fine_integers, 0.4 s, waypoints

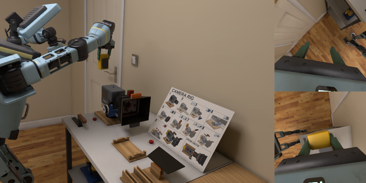R 588 33 1238, 0 28 -96, 100 1 1, 58. L 387 333 1170, 33 -1 -94, -78 -57 -27, 70. Base. Camera -50 -1344 1474, 53 79 -29, 84 -54 6
58820,3323,123753,-20560,-20854,-3032,5779,38680,33257,116990,-26191,13780,-4502,6988,0,0,0

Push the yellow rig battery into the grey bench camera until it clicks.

58960,3200,115362,-20567,-20742,-2955,4778,38689,33201,117005,-26184,13779,-4488,6988,12,-23,-3
